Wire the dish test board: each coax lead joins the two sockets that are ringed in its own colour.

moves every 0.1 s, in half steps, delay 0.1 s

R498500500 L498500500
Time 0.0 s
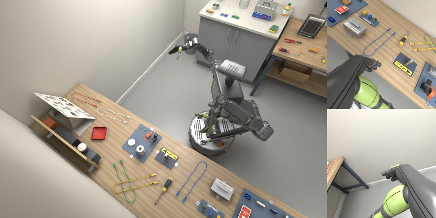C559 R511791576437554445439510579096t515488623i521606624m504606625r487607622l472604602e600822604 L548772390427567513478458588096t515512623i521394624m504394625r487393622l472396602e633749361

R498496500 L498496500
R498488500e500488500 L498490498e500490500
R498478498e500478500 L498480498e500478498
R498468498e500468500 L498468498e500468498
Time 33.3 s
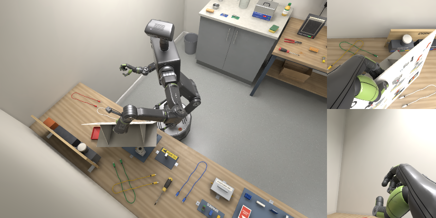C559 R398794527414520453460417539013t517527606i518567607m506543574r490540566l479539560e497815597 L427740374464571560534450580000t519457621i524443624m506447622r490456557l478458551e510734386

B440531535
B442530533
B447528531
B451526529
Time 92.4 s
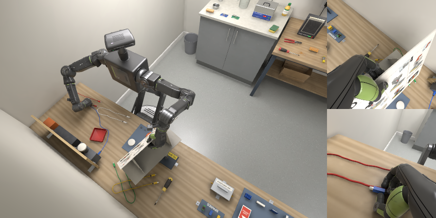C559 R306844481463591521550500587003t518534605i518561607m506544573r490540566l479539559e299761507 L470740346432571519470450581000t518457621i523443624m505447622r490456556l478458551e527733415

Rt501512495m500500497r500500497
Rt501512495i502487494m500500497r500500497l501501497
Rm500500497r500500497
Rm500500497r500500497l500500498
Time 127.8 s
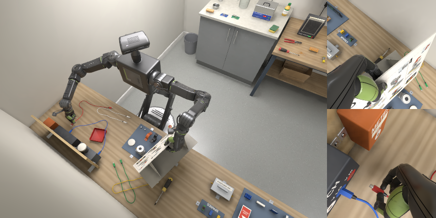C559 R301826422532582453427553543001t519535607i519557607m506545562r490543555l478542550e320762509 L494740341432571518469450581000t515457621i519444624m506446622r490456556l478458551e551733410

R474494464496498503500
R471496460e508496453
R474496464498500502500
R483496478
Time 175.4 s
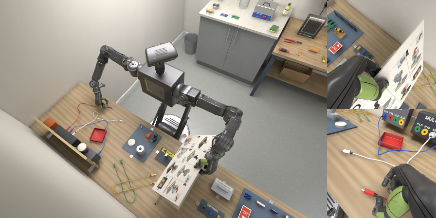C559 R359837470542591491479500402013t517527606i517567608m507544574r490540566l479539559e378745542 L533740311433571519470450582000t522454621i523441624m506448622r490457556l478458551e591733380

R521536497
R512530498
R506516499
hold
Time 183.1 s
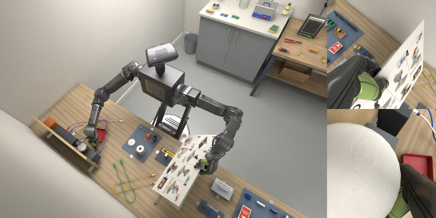C559 R361826366529582452431553548001t516535607i519555609m507545563r490543556l478542551e373770453 L533740311433571519470450582000t522454621i523441624m506448622r490457556l478458551e591733380

R494496497
Rt504523484i506473477
R494496499t501508496i502489494
R498496502t500499500i500501500
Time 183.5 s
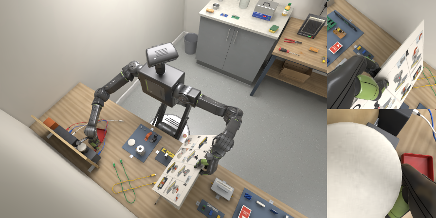C559 R361826366529582452430553548000t516536606i518557609m507545563r490543556l478542551e374770453 L533740311433571519470450582000t522454621i523441624m506448622r490457556l478458551e591733380

R501498506t500497500i500503500
R507502511t500495500i499505500
R517506522500498502500t501492500i499509499m500499505r500498504l501498503e492500519
R523506529t501494500i499506499m500499506r500499504l501497504
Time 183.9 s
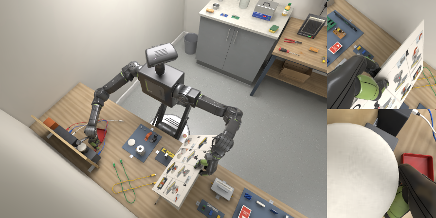C559 R361826366529582451431553548005t516532606i518559609m507545563r490543556l478542551e373771454 L533740310433571519470450581000t522454621i523441624m506448622r490457556l478458551e591733380

R515504522500498500500t501499500i500503499m500500506r500498507l500499504
Rm499500506l500500502
Rm499500505r500500504l501500502
Rt500501500m500500504r500500502l501500502
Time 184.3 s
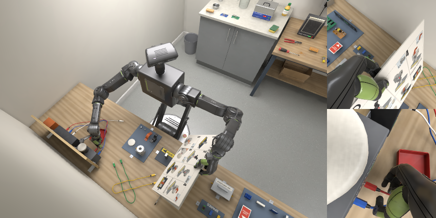C559 R364827370529582452429553547011t517528607i518565608m507544570r490540563l478540555e371771458 L533740311433571519470450582000t522454621i523441624m506448622r490457556l478458551e591733380

Rm500500502r500500502
R499494504r500500502l500500502
Rt500505500i500495500l500499503
R498494504r500500501
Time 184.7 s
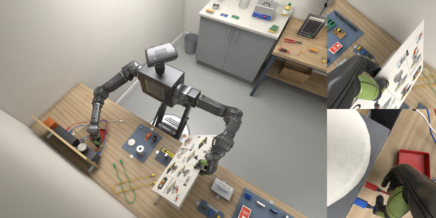C559 R364827370529583452430553547010t517529607i518565608m506544574r490540565l479540557e371771458 L533740311433571519470450581000t522454621i523441624m506448622r490457556l478458551e591733380

Ri500495500
Ri501495500
Rt500501500i501495500
Rt500502500i501495500
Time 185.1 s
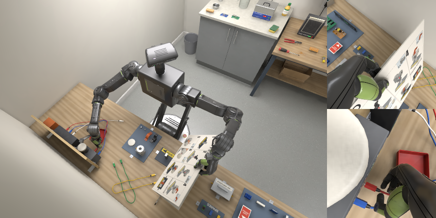C559 R364827370529582452430553547003t517534607i518560608m506544574r490540566l478539560e371771458 L533740311433571519470450581000t522454621i523441624m506448622r490457556l478458551e591733380

Rt500503500i500495500
Rt500503500i500495500
Rt500503500i500495499
Rt500503499i501495498
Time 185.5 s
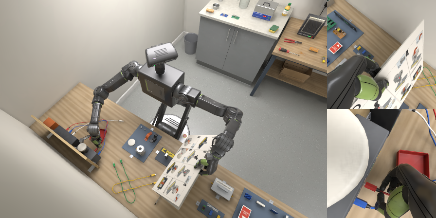C559 R364827370529582452430553547000t517536607i519554609m506544574r490540566l478539560e371771458 L533740311433571519470450581000t522454621i523441624m506448622r490457556l478458551e591733380

Rt500505499i500499499
Rt500505499
Rt500501499
Rt502510493i503488493m500500499r500500498l501500498
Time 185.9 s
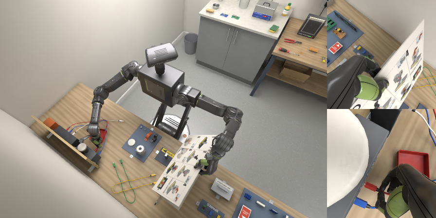C559 R364827370529582452430553547000t517538607i519554609m506544574r490540566l478539560e371771458 L533740311433571519470450581000t522454621i523441624m506448622r490457556l478458551e591733380

Rt503517488i504482487m500500497r500500497
Ri504484488m500500497l501500497
Rt502516490i503485489m500500497r500500497l501500497
Rm500500497r500500497
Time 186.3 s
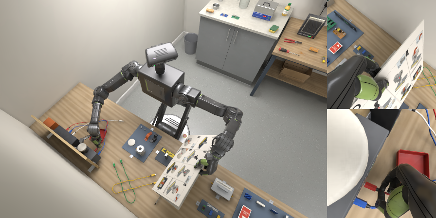C559 R364827370529582452430553547000t518539606i519552608m506544571r490540563l479539557e371771458 L533740311433571519470450581000t522454621i523441624m506448622r490457556l478458551e591733380

Rm500500497r500500497l501500498
Rt502517489i503483488m500500497r500500497l500500498
Rt503519487i504482486m500500497l500500498
R500498502t503523483i505478482m500500497r500501497l500501498
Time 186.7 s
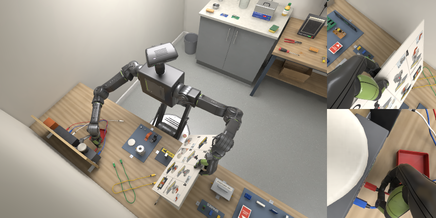C559 R364827370529582452430553547000t518539606i519552608m506544567r490540560l479539554e371771458 L533740311433571519470450581000t522454621i523441624m506448622r490457556l478458551e591733380

R502500500t504526480i506476479m500500497l500501498
R502500498t505528477i507474476
R501498496t506528476i507474475m500501498r499501498l500501499
R499498494i507474474
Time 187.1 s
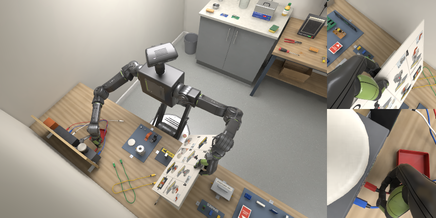C559 R364827370529583452430553548000t517542604i520550606m506544564r490541558l479540552e371771458 L533740311433571519470450582000t522454621i523441624m506448622r490457556l478458551e591733380

R495498491t507528475r500501499l500501499
R493496489r500502499l500501499
R492496487
R490496487
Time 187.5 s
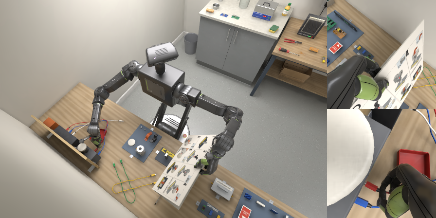C559 R364827369529583452430553548000t517543605i519551607m506545563r490543556l478542551e372771457 L533740311432571519470450582000t522454621i523441624m506448622r490457556l478458551e591733380

R490496487
R490496487
hold
hold
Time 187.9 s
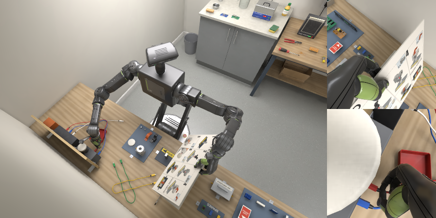C559 R364827369529583452430553548000t516544605i519552607m506545563r490543556l478542551e373771456 L533740311433571519470450582000t522454621i523441624m506448622r490457556l478458551e591733380

hold
R495494493t507526476
R498494498t505519484i505479483m500500502r500499502l500499501
R500496500t502502496i501497496m500500504r500499504l501499503
R500496502t501488502i498511501m500498508r500496507l501498507
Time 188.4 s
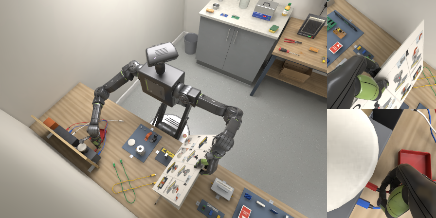C559 R364827369529583451430553548000t517544605i519552607m506545563r490543556l478541551e372771456 L533740311433571519470450582000t522454621i523441624m506448622r490457556l478458551e591733380

R501496504t501485502i498514501m500499509r500498508l500499505
R503496510t502483504i498514502r500499505
Rt502489502i499506501m500500502r500501503l500500502
R501498508t500498500i500501500m500500501
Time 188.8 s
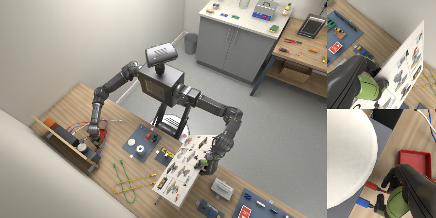C559 R364827369529582451429553547009t518530606i518565607m506543573r490540565l478540557e372771458 L533740310433571519470450581000t522454621i523441624m506448622r490457556l478458551e591733380

Rt499503499i500498500m500500501r500500501
Rl501500501
Rt500502500
hold
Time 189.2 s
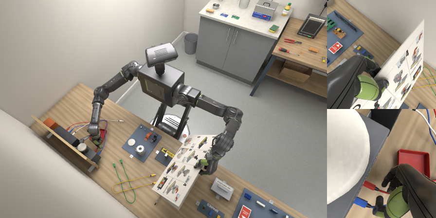C559 R364827370529582452430553547010t517529606i517565608m506543574r490540566l479540559e371772458 L533740311433571519470450582000t522454621i523441624m506448622r490457556l478458551e591733380

R500498502
R496498499
R496498498t500504500i501495500
hold
Ri501495500
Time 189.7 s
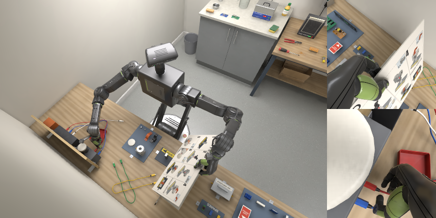C559 R364827369529582452430553547007t518531607i518562608m506543574r490540566l479540559e372771458 L533740311433571519470450581000t522454621i523441624m506448622r490457556l478458551e591733380

Rt500502500i500495500
Rt500502500i500495500
Rt500498500i500495500
Rt500497500i501495500
